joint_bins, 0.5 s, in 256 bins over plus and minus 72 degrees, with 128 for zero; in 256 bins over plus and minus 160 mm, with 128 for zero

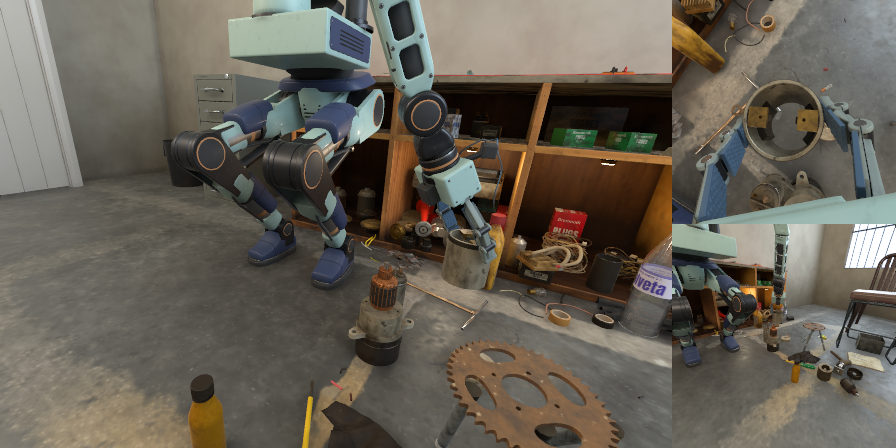R joints -45 87 27 95 111 5 -20, 65 492 250, -39 36 -85, 70 71 -2, 85. Torso joints 38. Camera 692 529 477, -83 -45 -34, -49 87 5

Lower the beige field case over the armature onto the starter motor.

182 140 165 139 135 69 55 139 127
